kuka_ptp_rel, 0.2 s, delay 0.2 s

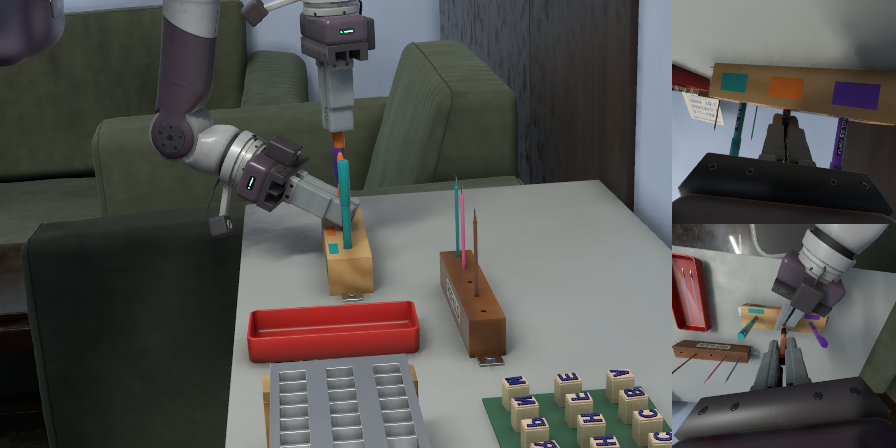R joints -21 40 30 84 0 26 15, 447 -39 180, 0 0 -100, -11 99 0, 11. L joints -31 67 55 69 0 -75 0, 448 -40 68, 78 -46 -43, 51 86 0, 9. Torso joints 824. Base. Camera 165 -1286 466, 20 93 -31, 97 -23 -6

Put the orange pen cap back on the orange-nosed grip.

R: PTP_REL {A1 0.01, A2 0.78, A3 0.13, A4 -0.53, A5 0.07, A6 -0.26, A7 8.26}
R: GRIP(0.0)
L: GRIP(0.0)
